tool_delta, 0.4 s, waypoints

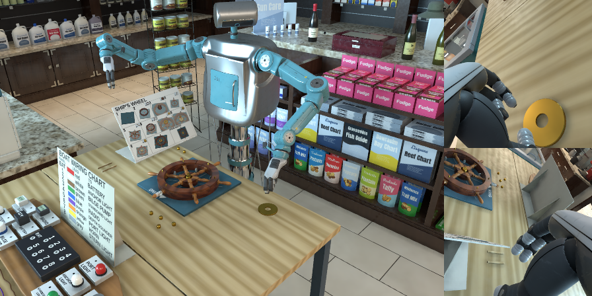R -575 637 1936, 0 100 1, 18 1 -98, 45, tips 15 17 125, 21 77 125, 4 77 125. L 173 913 1349, 0 100 -1, 44 1 90, 21, tips 17 -22 106, 17 -72 108, 6 -44 74. Base. Camera 991, -1 47 88, 100 3 0

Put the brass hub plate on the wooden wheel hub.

R500500500t500500500 L497501531500500499501t500500500i500500499m500500500 B500500500
